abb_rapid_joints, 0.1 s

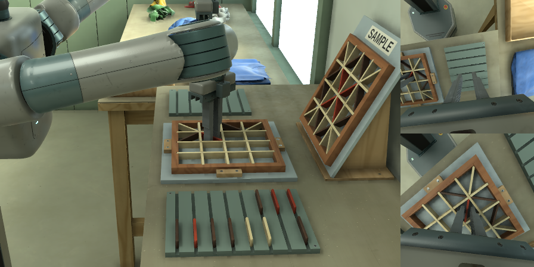R joints 104 7 -103 97 -78 77 -48, 541 72 18, 0 0 -100, 71 71 0, 18. L joints 121 60 -105 109 -72 96 -132, 531 372 155, 0 0 -100, 0 100 0, 30. Torso joints 598. Camera 454 -1127 602, 4 90 -43, 100 -4 0
T_ROB_R: MoveAbsJ [103.9,6.6,-103.4,96.9,-77.5,77.0,-47.9], vmax, fine, tool0;
T_ROB_R: g_MoveTo 17.8;
T_ROB_L: MoveAbsJ [121.1,60.4,-105.1,109.3,-72.0,96.4,-132.1], vmax, fine, tool0;
T_ROB_L: g_MoveTo 30.1;
Set_torso [598.4];

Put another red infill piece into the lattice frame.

T_ROB_R: MoveAbsJ [104.1,6.7,-103.2,97.0,-77.5,77.1,-47.8], vmax, fine, tool0;
T_ROB_L: MoveAbsJ [121.1,60.5,-105.0,109.5,-72.0,96.4,-132.0], vmax, fine, tool0;
